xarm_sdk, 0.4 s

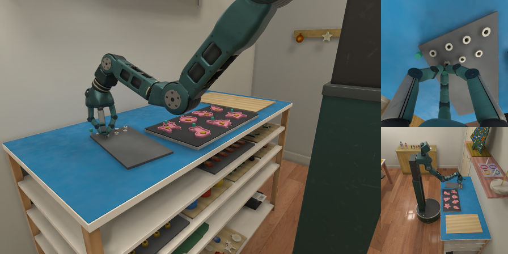R 606 119 817, 0 0 -100, -88 -48 0, 7, tips 0 -12 152, 10 6 152, -10 6 152. Base. Camera -139 509 1115, 61 -71 -34, -76 -65 -1
arm.set_servo_cartesian([606.4, 119.4, 817.4, 179.9, 0.0, -61.4])
arm.set_gripper_position(40)
arm.move_thumb(0.0, -12.0, 151.6)
arm.move_index(10.0, 5.8, 151.9)
arm.move_middle(-10.2, 5.9, 151.9)
base.move(0.0, 0.0, 0.0)

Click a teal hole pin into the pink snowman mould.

arm.set_servo_cartesian([606.3, 119.4, 822.3, 180.0, 0.0, -61.4])
arm.set_gripper_position(0)
arm.move_thumb(0.0, -4.8, 147.7)
arm.move_index(0.0, 0.3, 145.9)
arm.move_middle(-0.1, 0.4, 145.9)
